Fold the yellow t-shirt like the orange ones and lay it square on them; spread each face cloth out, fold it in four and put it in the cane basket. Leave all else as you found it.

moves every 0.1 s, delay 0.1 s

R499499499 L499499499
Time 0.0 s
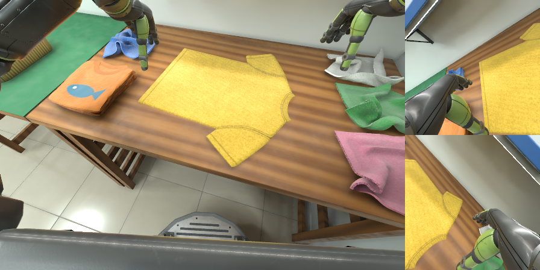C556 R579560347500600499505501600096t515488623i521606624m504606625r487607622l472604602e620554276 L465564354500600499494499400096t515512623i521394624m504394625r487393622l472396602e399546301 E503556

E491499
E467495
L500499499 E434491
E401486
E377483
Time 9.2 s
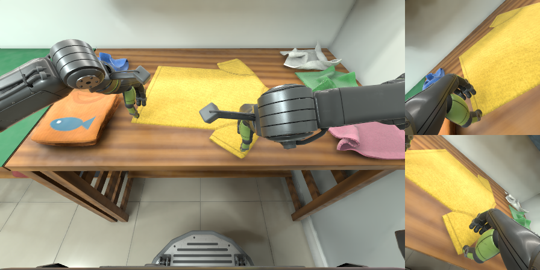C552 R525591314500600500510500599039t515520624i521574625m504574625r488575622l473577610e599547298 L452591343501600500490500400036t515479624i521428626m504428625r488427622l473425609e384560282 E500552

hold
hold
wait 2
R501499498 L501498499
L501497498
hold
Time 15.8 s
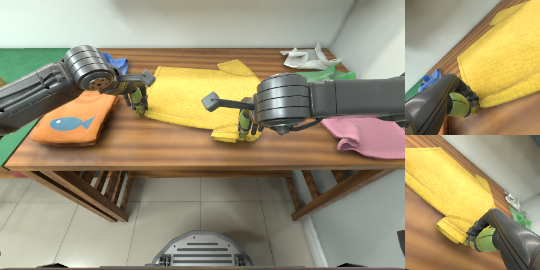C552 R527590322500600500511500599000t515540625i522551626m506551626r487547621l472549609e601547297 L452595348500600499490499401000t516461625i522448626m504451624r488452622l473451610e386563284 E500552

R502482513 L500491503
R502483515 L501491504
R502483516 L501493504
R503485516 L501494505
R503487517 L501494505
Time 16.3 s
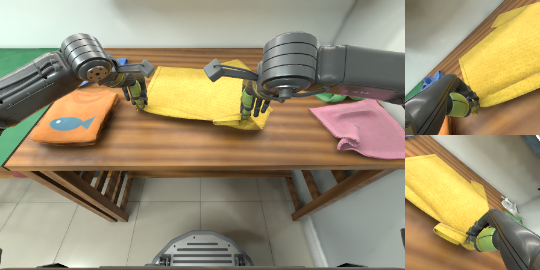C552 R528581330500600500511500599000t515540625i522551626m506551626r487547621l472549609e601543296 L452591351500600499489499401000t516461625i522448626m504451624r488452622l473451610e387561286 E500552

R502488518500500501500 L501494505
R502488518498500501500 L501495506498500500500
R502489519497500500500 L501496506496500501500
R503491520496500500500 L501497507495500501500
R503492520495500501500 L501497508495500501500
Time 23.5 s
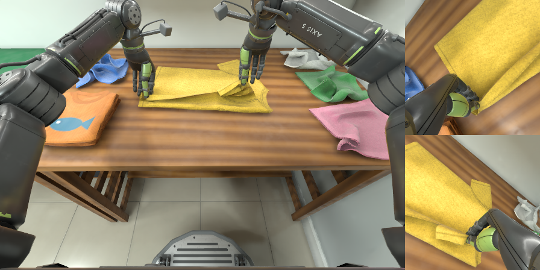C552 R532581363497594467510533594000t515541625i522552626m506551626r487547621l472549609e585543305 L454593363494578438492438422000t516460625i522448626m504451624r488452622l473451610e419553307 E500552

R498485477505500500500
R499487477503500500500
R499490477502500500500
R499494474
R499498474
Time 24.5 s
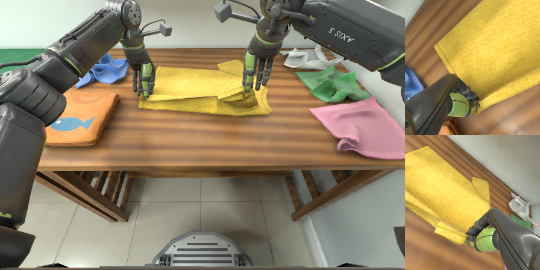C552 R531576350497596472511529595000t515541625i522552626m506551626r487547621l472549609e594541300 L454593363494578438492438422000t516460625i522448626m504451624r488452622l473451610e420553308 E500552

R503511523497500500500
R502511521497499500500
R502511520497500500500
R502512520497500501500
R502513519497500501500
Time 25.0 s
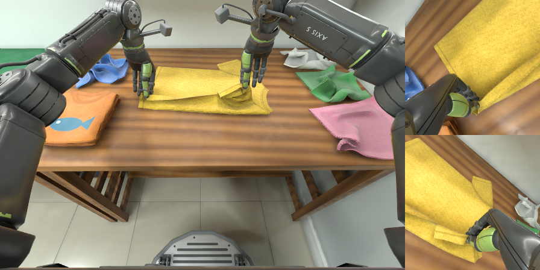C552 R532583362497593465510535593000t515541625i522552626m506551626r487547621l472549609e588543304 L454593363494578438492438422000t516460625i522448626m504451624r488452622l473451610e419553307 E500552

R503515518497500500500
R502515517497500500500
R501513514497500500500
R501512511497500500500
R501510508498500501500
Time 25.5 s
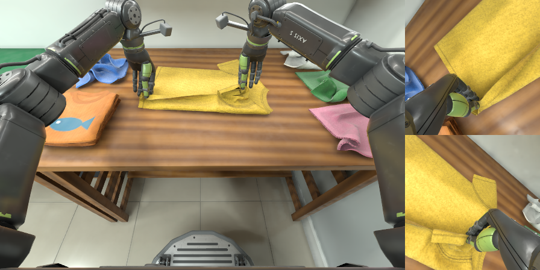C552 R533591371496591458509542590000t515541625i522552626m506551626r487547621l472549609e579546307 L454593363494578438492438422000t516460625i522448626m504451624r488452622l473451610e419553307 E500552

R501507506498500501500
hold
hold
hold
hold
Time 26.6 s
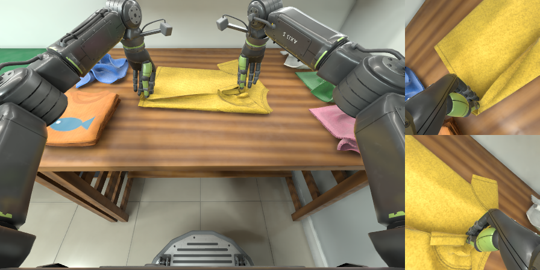C552 R534594376495590457510544589000t515541625i522552626m506551626r487547621l472549609e574548309 L454594364494578438491438422000t516460625i522448626m504451624r488452622l473451610e420553308 E500552

R501498505 L500499501
R500499503
R500499500
L500499499
hold
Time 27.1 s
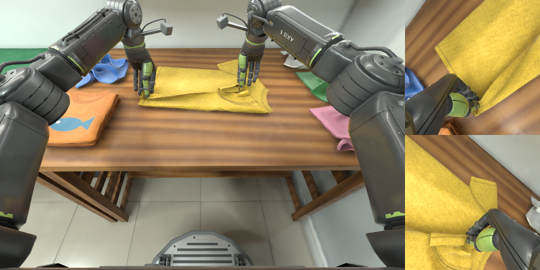C552 R534593378495590457510544589000t515541625i522552626m506551626r487547621l472549609e571547310 L454594364494578438492438422000t516460625i522448626m504451624r488452622l473451610e421552308 E500552

Rt506541476i496475488m499487493 L500499499501500500500t505457475m501509495
R500499500502500499500t504530484i498484492m499494495r500505501l499504501 L500498500503500500500t503469484i498517492m500503497r499496500l498496500
R500498501503500499500t501506496i499502498m498507499r499515502l499510501 L500498501504500500500t500493495i499499498m500491500r499485501l498488500
R500497502504500500500t500488500i500514500m499511499r499518500l500516501 L500498503506500500500t500512499i501487500m500487500r500483500l499479501
R501498503506500500500t502485500i503516499m499514500r501512499l501515500 L500498504508501499500t500516500i505487499m501484502r501488500l501485500
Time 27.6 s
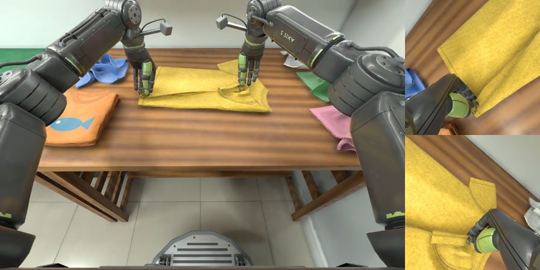C552 R534593378496591459510541591000t513541624i519554626m505554625r487556623l471556610e572547309 L454593365494581442492442419000t516459623i518443626m504447623r487444622l471443610e420553307 E500552

R501499504507500499500t502483501i502516499m499512501r501509499 L501498504509500499500t499518501i503487499m500486502r501492499
R501499504507500499500t500492500i501506499m499507500l501505499 L501498504509500499500t500508501i501495499m500493501l501497499
R500498504507500499500t500498500i500501500m500502500r500503500 L501498505509500499500t500501500m500498500
R501498504506500499500t500501500i500498501 L500499505509500499500i499502500m500501500
R501499505507500500500t500501500l500501500 L501499506509500499500
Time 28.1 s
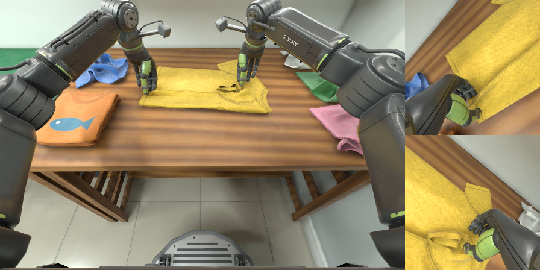C552 R534593382497596471511529595028t515525624i521569625m504568625r488568622l473569609e576547309 L454593369495590456490456411028t515475624i522431625m504432625r488432621l472430609e414554305 E500552

R501499505507500500500i500499500 L501499507509500499500
R501499506507500499500 L502498508509500499500
R501498507507500499500 L501498510509500499500
R502498508507500499500 L501498511509500499500
R502498509507500499500 L502499512508500499500
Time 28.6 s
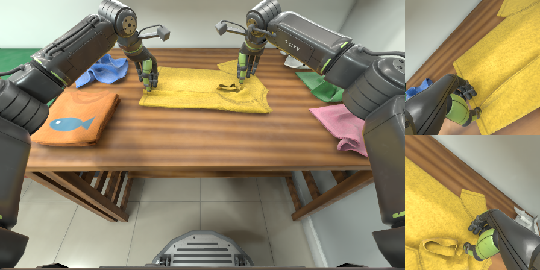C552 R535593386499599483511517598026t515526624i521567625m504567625r488568622l472570609e578548308 L455593375496596472490472405026t515474624i521433625m504433625r488432621l472430609e411556304 E500552

R501498508507500500500 L502499512508500499500
R501498508507500500500 L502498512508500499500
R501497507506500499500 L502497511507500499500
R501496506505500499500 L502496510506500499500
R500495506505500500500 L501495509507500499500
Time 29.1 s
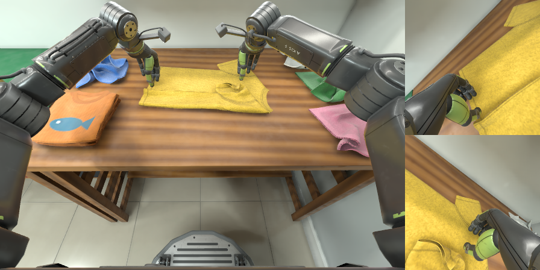C552 R536592391500600495511505599026t515526624i521567625m504567625r488568622l472570609e579548307 L456593382498599485489485402026t515474624i521433625m504433625r488432621l472430609e411557304 E500552

R501494506505500500500 L501493509507500499500
R501493505505500499500 L501491509506500500500
R501493504505500499500 L502489509505500500500
R501493504504500500500 L502489508505500499500
R502493504503500500500 L501490506504500499500
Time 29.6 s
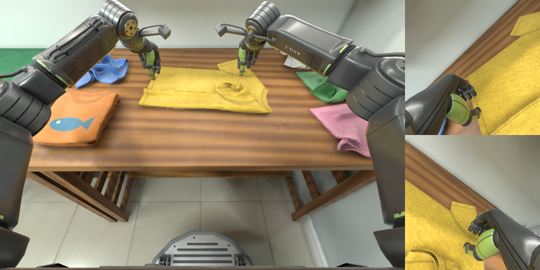C552 R536590395501600504511496599026t515526624i521567625m504567625r488568622l472570609e580548307 L457589388499600496489496401026t515474624i521433625m504433625r488432621l472430609e411557304 E500552

R501494502502500500500 L500492504503500500500e501494501
R500496501 L500494503
R500497500501500500500 L500496501501500500500
R500498499
hold
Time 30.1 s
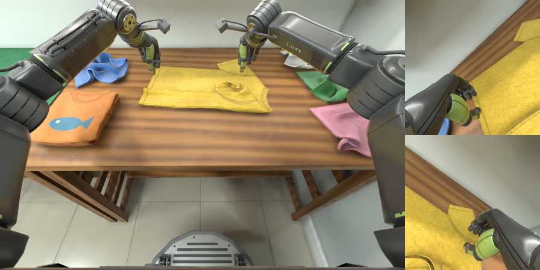C552 R536587397501600507511493599026t515526624i521567625m504567625r488568622l472570609e580547307 L457586390500600500489500401026t515474624i521433625m504433625r488432621l472430609e412554304 E500552

hold
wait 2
R499499494
R497499489499500500500
R495498484498500500500 L500499499
R493498480498500500500
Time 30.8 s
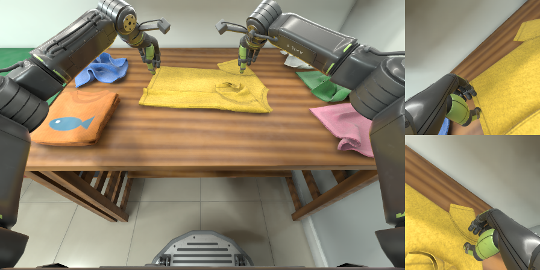C552 R536588395501600507511493599026t515526624i521567625m504567625r488568622l472570609e581547307 L457586390500600500489500401026t515474624i521433625m504433625r488432621l472430609e411554304 E500552

R494499478498500500500
R495499478498500501500
R494499478497500501500
R495499478497500500500
R495499478497500500500
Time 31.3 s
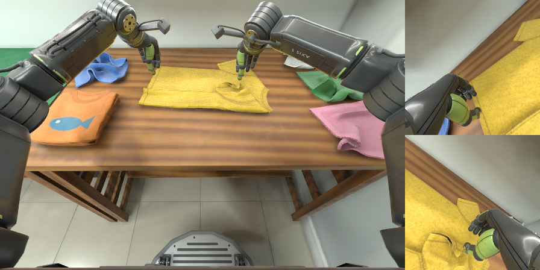C552 R532587383500600503511497599026t515526624i521567625m504567625r488568622l472570609e586546305 L457586390500600500489500401026t515474624i521433625m504433625r488432621l472430609e411554304 E500552

R496500478497500500500
R495502476497500500500
R495504475497500501500
R496507476497500501500
R497509481497500500500
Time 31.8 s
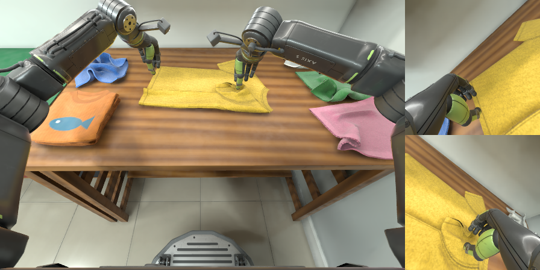C552 R530589371500600498511502599026t515526624i521567625m504567625r488568622l472570609e590546303 L457586390500600500489500401026t515474624i521433625m504433625r488432621l472430609e412555304 E500552

R499511492
R500512504
R502508513
R502503518
R502500520
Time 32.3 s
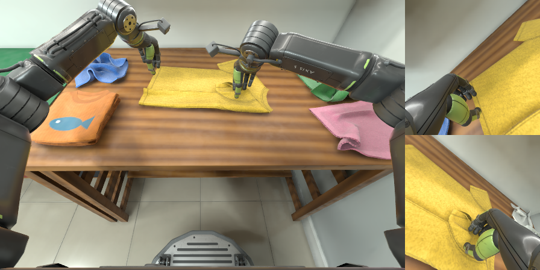C552 R529594369500600495511505599026t515526624i521567625m504567625r488568622l472570609e590549303 L457586390500600500489500401026t515474624i521433625m504433625r488432621l472430609e412555304 E500552

R502499521
R503498522
R503499522
R502499522
R502498521
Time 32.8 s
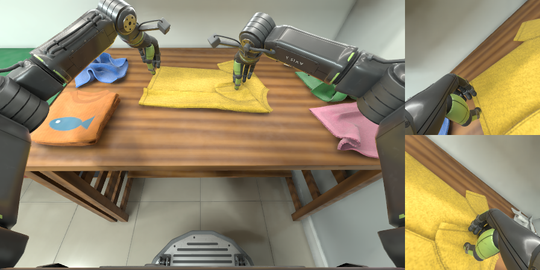C552 R530595381500600494511506599026t515526624i521567625m504567625r488568622l472570609e584549306 L457586390500600500489500401026t515474624i521433625m504433625r488432621l472430609e412555304 E500552

R503497521
R503497520
R503494516502500500500
R503492513504500500500
R503491509504500500500
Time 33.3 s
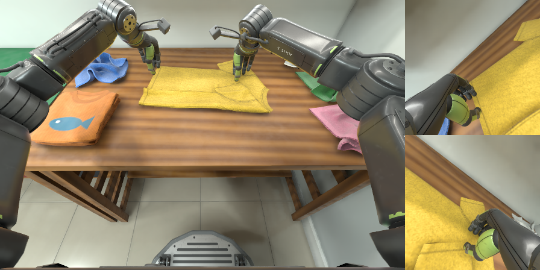C552 R532594392500600495511505599026t515526624i521567625m504567625r488568622l472570609e576549308 L457586390500600500489500401026t515474624i521433625m504433625r488432621l472430609e412554304 E500552

R502492505503500500500
R501495502502500500500
hold
hold
hold
R503499497 L502502492
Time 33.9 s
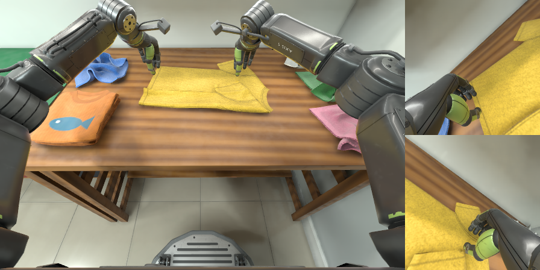C552 R532591396500600500511500599026t515526624i521567625m504567625r488568622l472570609e575548309 L457586390500600500489500401026t515474624i521433625m504433625r488432621l472430609e412554304 E500552

R505499495 L503505485
R505498494501500500500 L504506482
R505498494 L504506483
R506499494 L504507483
R505499495 L504506485
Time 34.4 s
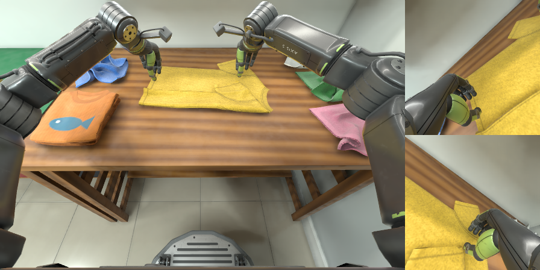C552 R535591394500600500511500599026t515526624i521567625m504567625r488568622l472570609e579548308 L458589384500600500489500401026t515474624i521433625m504433625r488432621l472430609e407557302 E500552

R503499497 L503503490
hold
hold
hold
B504500500
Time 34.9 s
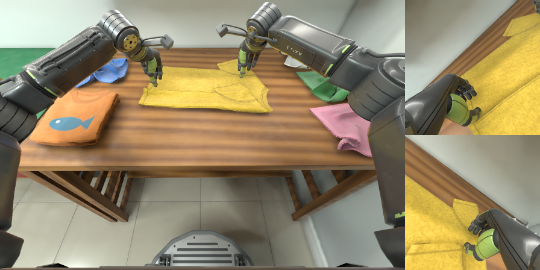C552 R536591393500600500511500599026t515526624i521567625m504567625r488568622l472570609e581548307 L459591380500600500489500401026t515474624i521433625m504433625r488432621l472430609e405559300 E500552

B513500500
B527500500
B539500501
B546500501
B547500501
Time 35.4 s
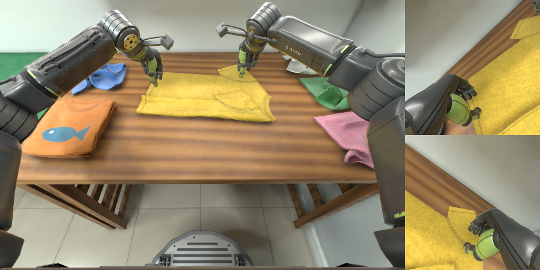C552 R536591394500600501511499599026t515526624i521567625m504567625r488568622l472570609e580548305 L459591380500600500489500401026t515474624i521433625m504433625r488432621l472430609e405559299 E500552

R501498498 B543500500
B534500500
B522500500
hold
hold
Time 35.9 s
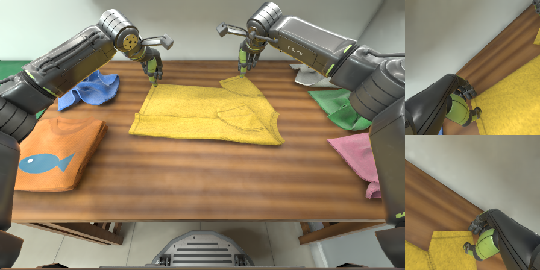C552 R536591392500600500511500599026t515526624i521567625m504567625r488568622l472570609e581548305 L459591379500600500489500401026t515474624i521433625m504433625r488432621l472430609e405558298 E500552

B500500500
R500502500 L500502500
R501509504 L501508504
R502510503 L500510503
R501507500 L500507499
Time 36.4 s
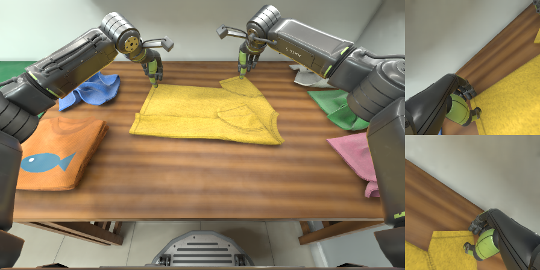C552 R536593393500600500511500599026t515526624i521567625m504567625r488568622l472570609e581549307 L459593380500600500489500401026t515474624i521433625m504433625r488432621l472430609e405559300 E500552

R501507499 L500506499
R501508500 L500507500
R502507500 L500507500
R501504500 L500505500
R500502499 L500502499
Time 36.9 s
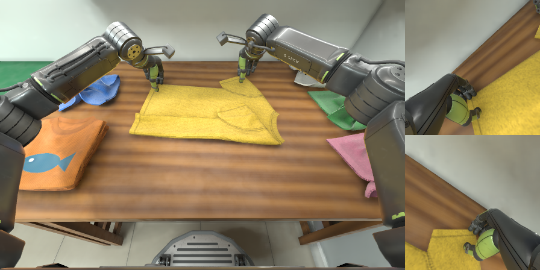C552 R537597394500600500511500599026t515526624i521567625m504567625r488568622l472570609e581551307 L459597381500600500489500401026t515474624i521433625m504433625r488432621l472430609e405561300 E500552

R500501499 L500501499t500496500i500501500m500501500r500505500l500506500
R500502499 L500502499t501491498i500504499m500502499
R500503499 Lt501487497i500506499m500504499
Lt501491498r500503500l500502500
Lt500498500i500502500l500502500
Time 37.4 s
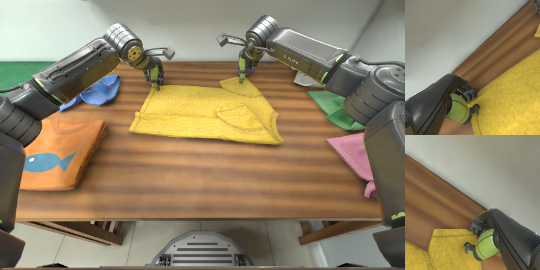C552 R537598394500600501511499599026t515526624i521567625m504567625r488568622l472570609e581551307 L459598381500600500489500401011t516463622i521438624m504436624r488438622l472436609e405562301 E500552

R500503499 L501502500t499503501r500502500l500502500
Lt499504502i500499501m500500501r500502500l500502500
Ri499500501 L500502499t499504501r500502500l500502500
hold
Rt500500501 Lt500503501m500500501r500502500l500502500
Lt500503501
hold
Rt501503500i501498500m500499500r500499500l500499500
R501503498t501507499i501493499m500495500r500495500l500495500 L500503497t501492498i500504499m500503499
R500503497 L500503494t502479492i499511496m500507498
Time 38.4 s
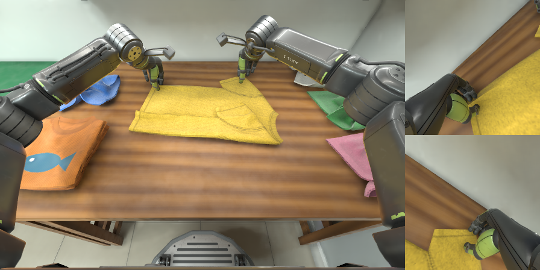C552 R537597394500600501511499599024t515527625i521566626m504567625r488567622l472569609e581551308 L459598381500600501489501401013t515466623i521438625m504438625r488442622l472440609e405562301 E500552

R500503496i500494500m500495500r500495500l500495500 L499503491t504467484i499518493m500510496r500501500
R500502495t500504500i500495500m500495500r500495500l500495500 L499502491t504471484i499516493m500509496l500501500
R500502494i500495500m500495500r500495500l500495500 L499502493i500517493r500502500l500502500
R500503495t500503500i500494500m500495500r500495500l500495500 Lt504474485i500519493m501506498r500502500l500503500
R500503495t500503500i500495500m500495500r500495500l500495500 Lt504474485m501507498r500502500
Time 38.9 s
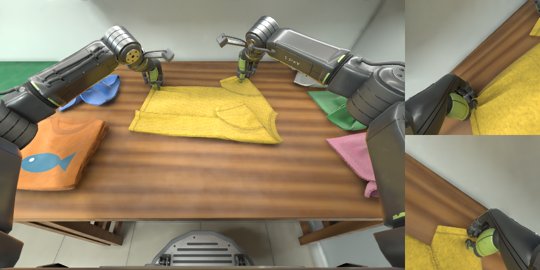C552 R536597392500600501511499599007t515535624i521557625m504558625r488559622l472561609e582551307 L459598378500600501489501401000t517455620i522441624m504445622r488443622l472441609e403563299 E500552

R500503495t500503500i500494500m500495500r500495500l500495500 Lt503474485i497520492r500502500l500502500
R501503495t500503500i500494499m500495500r500495500l500495500 Lt502473484i496520491m500507497r500503500l500502500
Rt500503500i500493498m500495500r500495500l500495500 Lt502472484i496521491m500507497l500502500
Rt500504500m500495500r500495500l501495500 Lr500502500
Rt500505500i499498500m500495500r500495500l501495500 Lm500507497l501502500
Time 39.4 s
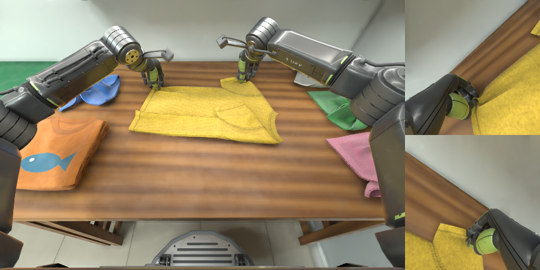C552 R536597391500600501511499599000t515538624i522552626m504552625r488552622l472554609e583551307 L459598378500600501489501401000t518454620i524442625m504447623r488447622l472445609e403563299 E500552

Rt501509497i499494498m500498499 Li497523490r500501500
Rt503525489i498484494m500493496 Lt504472483m501507497
Rt505538479i497476488m501489493 Lr500501500
Rt506541476i495475487m501488493 Lt503471483m501507497l500501500
Rt506539477i494478488 Lr500501500
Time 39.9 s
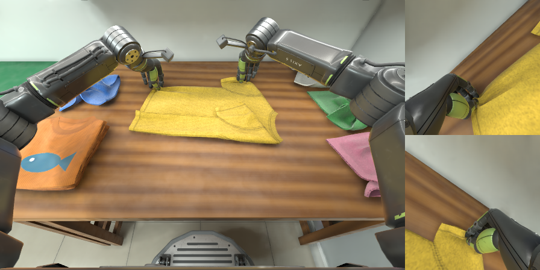C552 R536598391500600501511499599000t515541624i525549625m504549625r488547622l473549609e583551307 L459598378500600501489501401000t518454621i525442625m504448623r488448622l473446609e403563299 E500552

Ri495476487
Li495523490m501507496r500501500
Lt502470482
R500499498501500500500 L500503498
R500495496502500500500 L499501498500500501500l500501500
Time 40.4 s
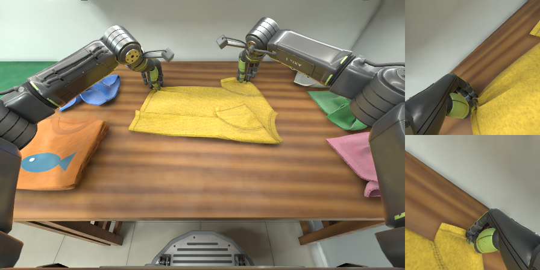C552 R536598391500600501511499599000t514542624i522550626m505550625r488547622l473549609e583551307 L459597378500600501489501401000t517454621i521441626m505448623r488450622l473447609e403563299 E500552

R500488494504500499500 L499499498501500501500i499525489m500508497
R500481491506501499500 L499496498502500500500
R499479488507501499500 L499494497503500500500
R499480486507500499500 L500492496504500500500i499526489m500508496r500501500
R499481485507500499500m500487493 L500492495504500499500t503470482
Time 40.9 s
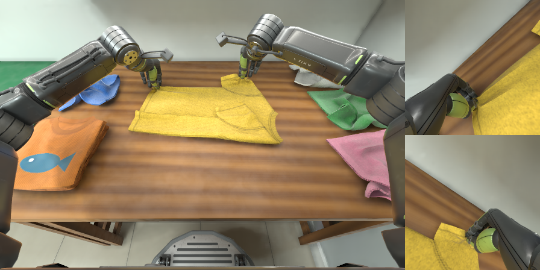C552 R536590387501599511511489599000t514542624i522550626m505550625r488547622l473549609e588549304 L459596377500600505489504401000t517453621i520441626m504449624r488450622l473448609e401562298 E500552

R499482484507500499500 L500493495505500499500m501508496l500501500
R498484482506500499500 L500493495505500499500i497526488m501509496r500501500
R499484481506500500500 L500494494505500500500
R498485481506500500500 L499494493505500500500t502470481
R498487480505500499500 L500495493505500499500t502470481r500501500l500501500
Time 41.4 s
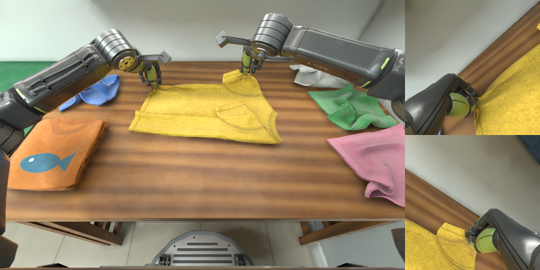C552 R535581378503597523511477597000t515542624i522550626m505550626r488547622l473549609e595545300 L459593375501599514489514402000t519452621i524441626m503451623r488451622l473449609e398563295 E500552

R498488480505500499500 L500495493505500499500i496527488
R498488480505500500500 L499496493505500500500
R498489480504500500500 L499496493505500500500
R498489479504500499500 L499496492505500499500
R498491479504500499500 L499496492505500499500
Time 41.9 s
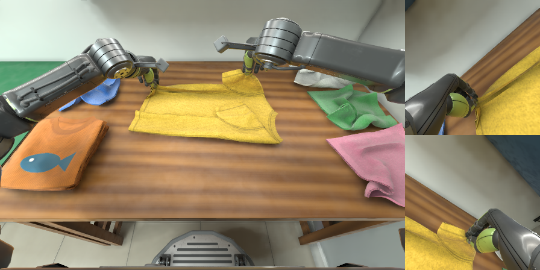C552 R534575368504595532511468594000t515542624i522550626m505550626r488547622l473549609e600543297 L458591372502597523489523403000t518452621i520441627m503451623r488452622l473450609e394564292 E500552

R498492481503500500500 L500497492505500499500i499528487
R498494485502500500500 L500498494504500500500t503470482
R499496489502500500500 L500499496
R500498494 L500499497501500500500
R500498497 Lm502507496
